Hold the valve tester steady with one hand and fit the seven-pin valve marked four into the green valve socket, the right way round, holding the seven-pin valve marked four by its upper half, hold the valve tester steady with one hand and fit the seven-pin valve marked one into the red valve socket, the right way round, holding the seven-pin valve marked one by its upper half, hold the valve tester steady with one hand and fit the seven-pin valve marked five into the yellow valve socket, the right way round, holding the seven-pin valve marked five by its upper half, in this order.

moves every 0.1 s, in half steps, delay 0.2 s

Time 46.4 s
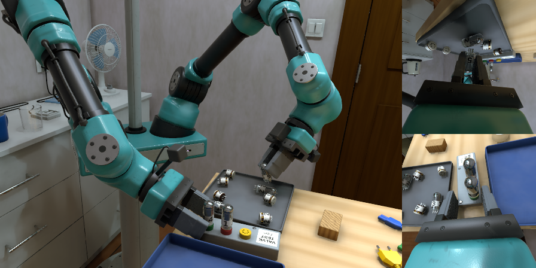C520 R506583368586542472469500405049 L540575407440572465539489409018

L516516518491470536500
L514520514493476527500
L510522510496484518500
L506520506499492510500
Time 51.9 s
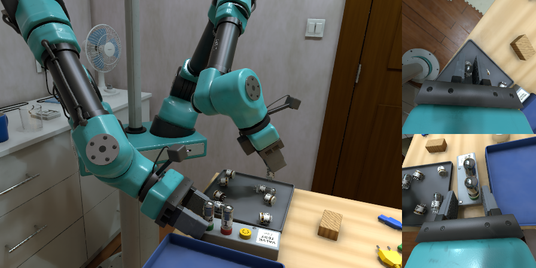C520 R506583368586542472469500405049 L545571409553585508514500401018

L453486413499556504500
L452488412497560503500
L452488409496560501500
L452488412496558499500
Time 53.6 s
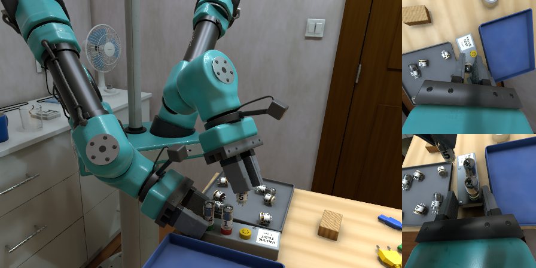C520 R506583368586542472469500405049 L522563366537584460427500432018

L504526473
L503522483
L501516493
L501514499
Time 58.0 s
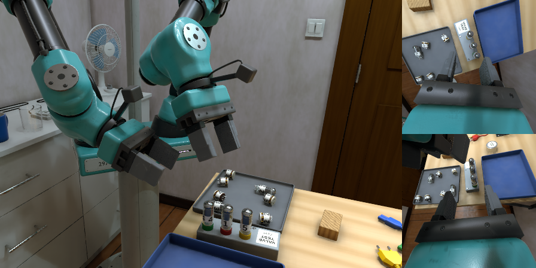C520 R487560375586542471468500405059 L509550373537584460427500432050

hold
hold
hold
hold
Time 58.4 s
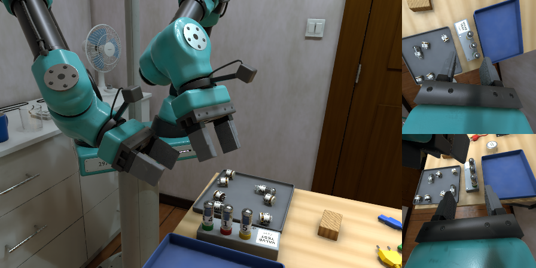C520 R487560375586542471468500405059 L509550373537584460427500432050

hold
hold
hold
hold
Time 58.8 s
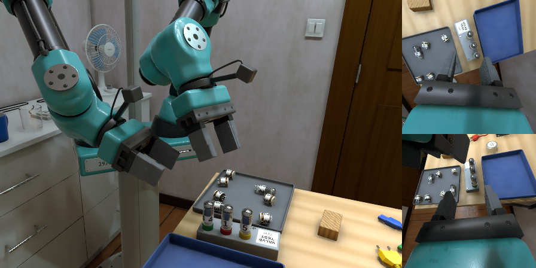C520 R487560375586542471468500405059 L509550373537584460427500432050

done
